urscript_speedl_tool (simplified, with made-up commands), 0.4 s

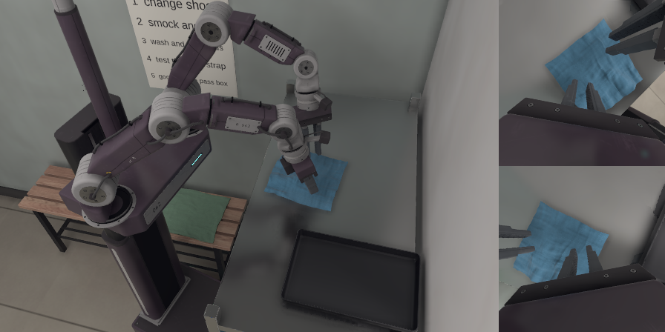R 112 901 775, 29 95 9, 29 0 -96, 22. L 129 892 896, 8 95 -29, -96 0 -28, 22. Camera 946, -5 72 69, 100 6 0

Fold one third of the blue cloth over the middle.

right: speedl(in_tool([0.058, 0.095, 0.004, 0.05, 0.17, -0.16]), a=5)
right: rq_move(203)
left: speedl(in_tool([0.074, -0.154, 0.027, 0.05, -0.21, -0.18]), a=5)
left: rq_move(205)
